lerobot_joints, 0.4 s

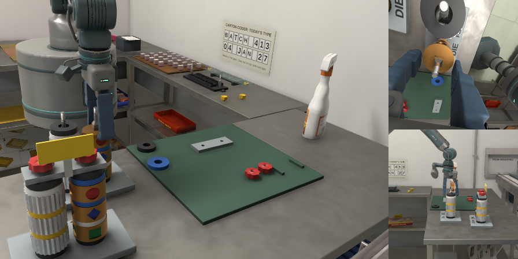R joints 35 44 92 -1 49 -98, 504 -331 149, -9 4 -100, -90 42 10, 64. Torso joints 249. Camera 1083 -844 477, -48 78 -41, 83 55 7
{"j1.pos": 34.5, "j2.pos": 43.9, "j3.pos": 92.2, "j4.pos": -1.2, "j5.pos": 49.3, "j6.pos": -98.4, "grip.pos": 71, "t1.pos": 249.4}

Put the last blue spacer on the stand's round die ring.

{"j1.pos": 27.1, "j2.pos": 43.0, "j3.pos": 94.4, "j4.pos": -0.4, "j5.pos": 48.2, "j6.pos": -91.7, "grip.pos": 67, "t1.pos": 249.3}
